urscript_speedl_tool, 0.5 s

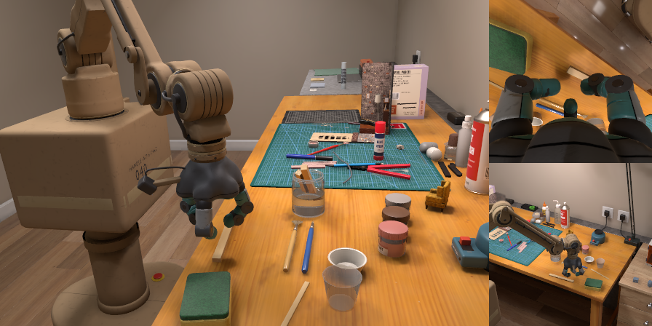R -70 320 592, 0 100 -1, 15 1 99, 33, tips 0 -27 110, 23 13 110, -24 14 109. Camera 388, -2 34 94, 100 6 0

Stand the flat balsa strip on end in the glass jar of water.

speedl(in_tool([0.001, -0.002, 0.023, -0.01, -0.01, -0.02]), a=5)
rq_move(192)
set_thumb([0.000, 0.000, 0.000])
set_index([0.000, 0.000, 0.000])
set_middle([0.000, 0.000, 0.000])
